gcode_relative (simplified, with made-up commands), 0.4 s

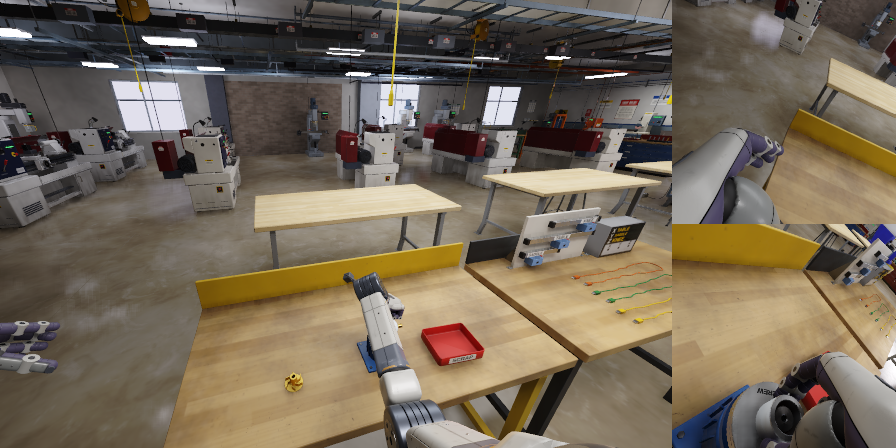R 566 -555 1008, 0 0 -100, 12 -99 0, 37, tips 16 20 124, 23 72 125, 6 72 125, -10 40 62, -21 40 56. L 612 144 1314, 9 -81 -58, -97 -20 14, 96, tips 15 12 123, 21 -106 124, 4 -106 125, -13 -107 122, -28 -104 102. Base. Camera 126 -53 1642, 75 -53 -40, -57 -82 0

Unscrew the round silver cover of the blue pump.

T1 G91 G1 X0.0 Y0.6 Z-0.8 A0.2 B-0.2 C45.3 S22.1
T1 M100 (thumb) -0.9 -0.5 0.1
T1 M100 (ring) -0.9 -0.1 -4.1
T1 M100 (little) 0.1 0.9 -3.5
